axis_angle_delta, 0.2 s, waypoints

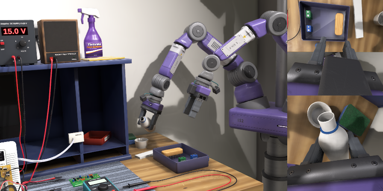R 443 -472 94, 27 -25 -93, 17 -94 31, 56. L 486 -169 197, 34 -25 -91, -46 -88 8, 42. Camera 1583 648 494, -70 -69 -16, -70 72 -4

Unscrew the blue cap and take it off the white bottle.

right position: 0.0 0.0 0.1; gripper: 4.8
left position: 0.0 0.0 0.0; rotation: -0.31 0.72 0.62 0.1
